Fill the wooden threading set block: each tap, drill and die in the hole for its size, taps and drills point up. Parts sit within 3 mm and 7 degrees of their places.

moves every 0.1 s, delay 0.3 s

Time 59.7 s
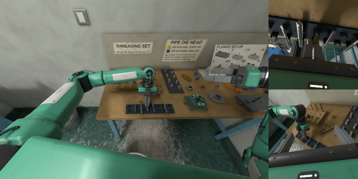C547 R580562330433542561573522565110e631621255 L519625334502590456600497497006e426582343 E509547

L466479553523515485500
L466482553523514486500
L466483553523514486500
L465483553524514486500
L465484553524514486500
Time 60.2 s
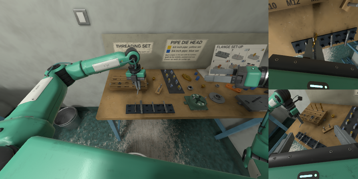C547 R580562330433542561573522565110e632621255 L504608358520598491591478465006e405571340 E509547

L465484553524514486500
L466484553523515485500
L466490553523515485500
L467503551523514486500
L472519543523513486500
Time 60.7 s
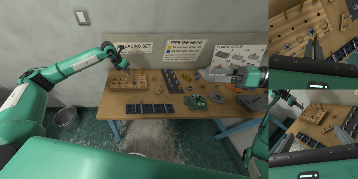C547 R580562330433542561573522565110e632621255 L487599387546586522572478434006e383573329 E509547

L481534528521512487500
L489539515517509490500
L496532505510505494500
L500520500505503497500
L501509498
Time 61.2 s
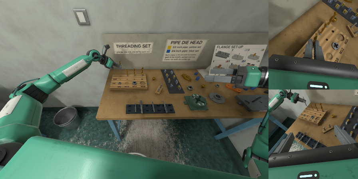C547 R580562330433542561573522565110e632621255 L472605411573558535547494412006e375586319 E509547

hold
hold
hold
hold
L501498499
L502498499
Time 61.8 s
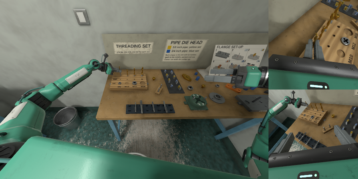C547 R580562330433542561573522565110e632621255 L471615412578550536542500409006e375594316 E509547

hold
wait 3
L500500499500500501500
L500501499
L500503499500500501500
L500505499
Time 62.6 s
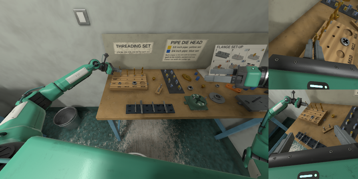C547 R580562330433542561573522565110e632621255 L471615412578550536542500409006e375594316 E509547

L500505499
L500504499
L500504499
L500505498
L501507498
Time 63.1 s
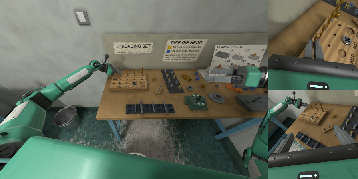C547 R580562330433542561573522565110e632621255 L471617413578551536542500409006e376594316 E509547

L501505499
L501504499
L501504499
L501504498
L501505498
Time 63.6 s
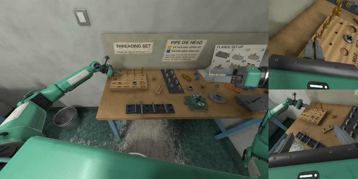C547 R580562330433542561573522565110e632621255 L471620412578551536542500409006e376595315 E509547

L501505499e502500501
L501505499
L501504499
L501503498
L501501499
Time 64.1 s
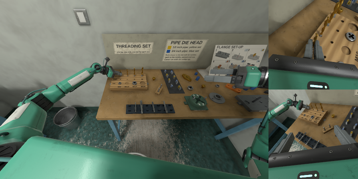C547 R580562330433542561573522565110e632621255 L471623413578551536542500409006e376596315 E509547

hold
hold
hold
L501498498500500500525
hold
L500498499
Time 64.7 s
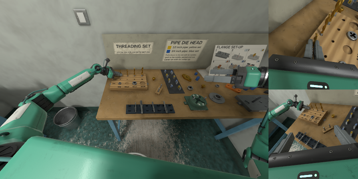C547 R580562330433542561573522565110e632621255 L471624413578552536542500409006e376597315 E509547

hold
L495495496
L486487489499499500500
L482478478494496503500
L486471464487492509500
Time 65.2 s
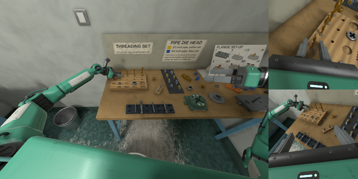C547 R580562330433542561573522565110e632621255 L471624412578552536542500409031e376597315 E509547

L499470455480488513500
L514474452477486514500
L525480452476486514500
L531485453476486515500
L534489453476485515500
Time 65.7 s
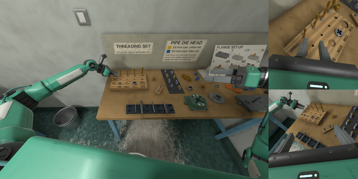C547 R580562330433542561573522565110e632621255 L466613399567566534553490416031e366584312 E509547

L535492452476485515500
L535496451476486515500
L535500450476486515500
L534503451476485515500
L534506451476485515500
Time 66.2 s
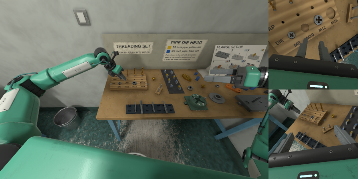C547 R580562330433542561573522565110e632621255 L481606374539591515578476442031e378574325 E509547

L533511452476486514500
L533515453476486514500
L529522457477486514500
L524528465479486513500
L516530475483489510500
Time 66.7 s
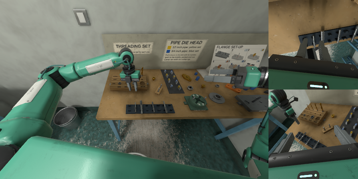C547 R580562330433542561573522565110e631621255 L499609348513597481595483475031e403573339 E509547

L508527486490493506500
L503519494495497502500
L500509497
L499501499500500500500
hold
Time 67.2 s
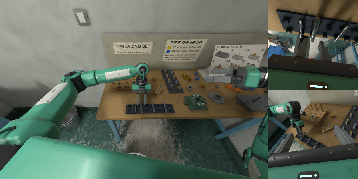C547 R580562330433542561573522565110e631621255 L510623332500587451600499499031e419583341 E509547

hold
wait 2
L498500500
L497500500
hold
hold
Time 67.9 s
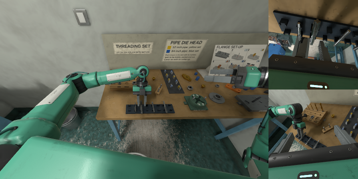C547 R580562330433542561573522565110e631621255 L510625332500587450600500500031e420585341 E509547

hold
L500506499
L500513499
L499516499
L499514499
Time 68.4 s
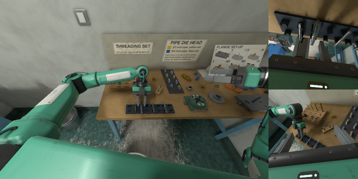C547 R580562330433542561573522565110e631621255 L510626332500587450600500500031e419585341 E509547

L499509499
hold
hold
hold
L499499499500500500470
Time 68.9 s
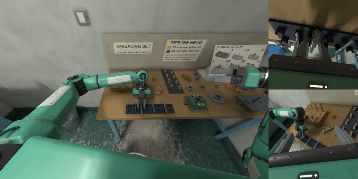C547 R580562330433542561573522565110e631621255 L510633332500587450600500500031e419588340 E509547

hold
hold
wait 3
L499492500502501499500
L499479502504503497500
L500466508510507493500
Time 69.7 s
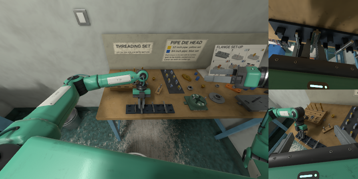C547 R580562330433542561573522565110e631621255 L510632332500587450600500500014e420588340 E509547

L500458516516511489500
L501459526521514486500
L503465536522515485500
L504473543522515484500
L504478548522515484500
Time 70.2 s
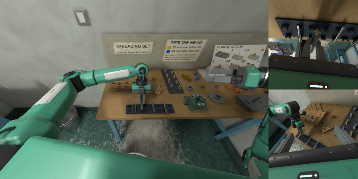C547 R580562330433542561573522565110e631621255 L510620336504592462599491489014e417580341 E509547

L504481549523515485500
L504481549523515485500
L504482548523515484500
L504482549522515484500
L505482549522515484500
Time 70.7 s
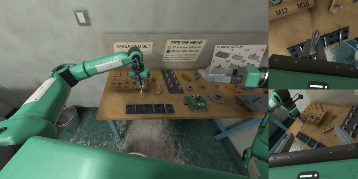C547 R580562330433542561573522565110e631621255 L513606359526597497586476455014e411573341 E509547

L505483550523515484500e488509494
L504494548523514484500
L503508544522514484500
L503524534521514484500
L502534521520513485500
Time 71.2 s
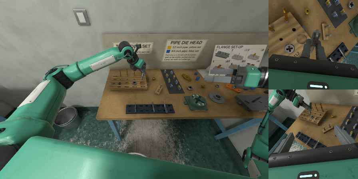C547 R580562330433542561573522565110e632621255 L517597385554581522562479424014e404575339 E509547

L501536510516510488500
L499530503510506493500
L499519500505503497500
L500508499
hold
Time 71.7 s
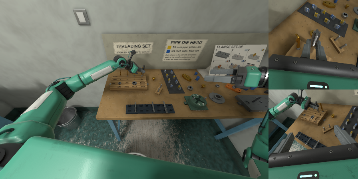C547 R580562330433542561573522565110e632621255 L519609401579554530537497407014e400593332 E509547

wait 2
L499499498
hold
L498500499
L497500500
L497501500
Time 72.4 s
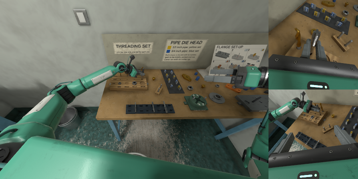C547 R580562330433542561573522565110e632621255 L519614401581551530534500406014e399596330 E509547

L498502499
L499504499
L499504499
L499504499
L499504499
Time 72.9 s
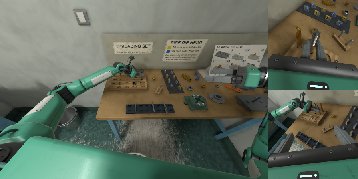C547 R580562330433542561573522565110e632621255 L518615401581551529534500406014e399597330 E509547

L500505499
L500504499
L499504499
L499504499
L499504499
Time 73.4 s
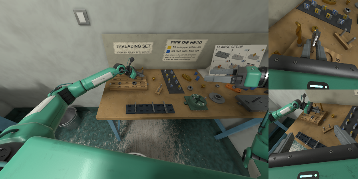C547 R580562330433542561573522565110e632621255 L518618402581551529534500406014e399598329 E509547

L499504499
L499504499
L500504499
L500504499
L499504499
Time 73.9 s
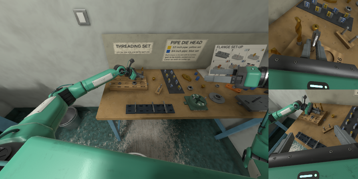C547 R580562330433542561573522565110e632621255 L518621402581551529534500406014e399600329 E509547

L499503499
hold
hold
hold
hold
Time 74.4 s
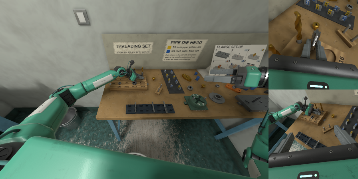C547 R580562330433542561573522565110e632621255 L518624402581551529534500406014e400601328 E509547

hold
L500499498
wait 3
L500499499500500499512
hold
L500499499500500500500
hold
hold
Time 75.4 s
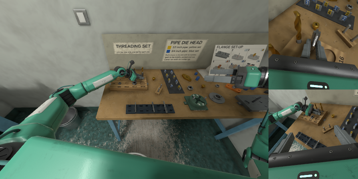C547 R580562330433542561573522565110e632621255 L518624401581550530534500406014e400601328 E509547

hold
L494494494
L486486487501501501500
L485480478504506506500
L494477468509513513500
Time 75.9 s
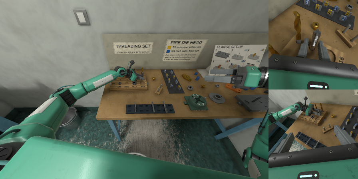C547 R580562330433542561573522565110e632621255 L518624401581551529534500406026e400601328 E509547

L506479463512518517500
L514484463513520519500
L519487465514520520500
L521489466514520520500
L522490465513520520500
